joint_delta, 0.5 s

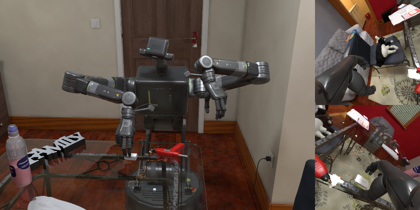R joints -48 142 71 121 64 -75 92, 543 -116 33, 1 0 -100, 100 -7 1, 56, tips 15 11 125, 24 82 125, 6 83 126, -10 40 66, -21 39 60. L joints 148 55 -94 125 87 -107 97, 468 250 185, 0 -1 -100, -83 -56 0, 61, tips 15 -9 124, 24 -85 125, 7 -85 125, -10 -40 66, -21 -39 60. Torso joints 89. Camera 1723 112 685, -93 -8 -35, -8 100 -1

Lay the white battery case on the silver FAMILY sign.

R488507490498483503516487t500507500i500493500m500492500r500499500l500500500 L499501499500499501500499t500501500i500500500m500500500r500500500l500500500
